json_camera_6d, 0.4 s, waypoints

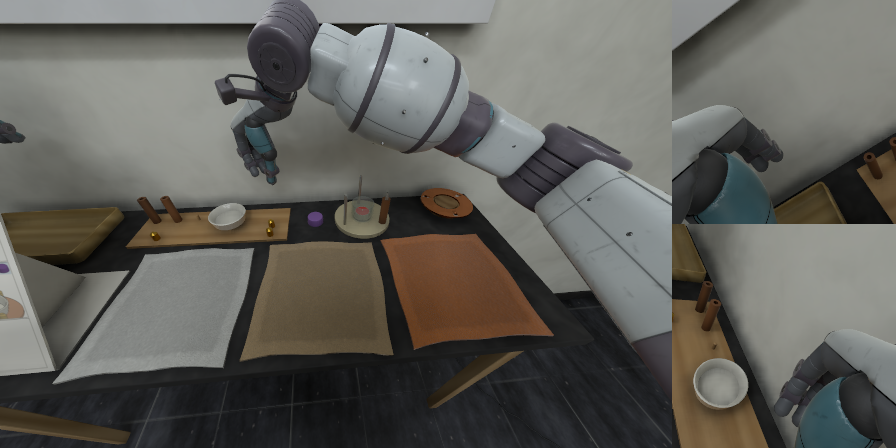R -162 -116 500, 1 75 67, -71 -46 53, 35, tips 21 30 153, 30 85 154, 5 85 154. L -597 -119 358, 0 74 67, 9 67 -74, 119, tips 21 13 152, 30 -130 154, 6 -130 154. Base. Head -5 42. Camera 410, 0 -74 -67
{"right": {"position": [-0.162, -0.116, 0.500], "rotation": [-0.701, 0.482, -0.526, -0.713, -0.461, 0.528], "gripper": 0.035, "thumb": [0.021, 0.030, 0.153], "index": [0.030, 0.085, 0.154], "middle": [0.005, 0.085, 0.154]}, "left": {"position": [-0.597, -0.119, 0.358], "rotation": [0.996, -0.058, 0.066, 0.088, 0.666, -0.741], "gripper": 0.119, "thumb": [0.021, 0.013, 0.152], "index": [0.030, -0.130, 0.154], "middle": [0.006, -0.130, 0.154]}, "base": [0.000, 0.000, 0.000], "head": [-0.087, 0.733]}

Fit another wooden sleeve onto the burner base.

{"right": {"position": [-0.314, -0.115, 0.505], "rotation": [-0.701, 0.479, -0.529, -0.713, -0.466, 0.523], "gripper": 0.035, "thumb": [0.022, 0.030, 0.153], "index": [0.030, 0.085, 0.154], "middle": [0.005, 0.086, 0.154]}, "left": {"position": [-0.597, -0.119, 0.358], "rotation": [0.996, -0.059, 0.065, 0.087, 0.667, -0.740], "gripper": 0.119, "thumb": [0.021, 0.013, 0.152], "index": [0.030, -0.130, 0.154], "middle": [0.006, -0.130, 0.154]}, "base": [0.000, 0.000, 0.000], "head": [-0.087, 0.733]}
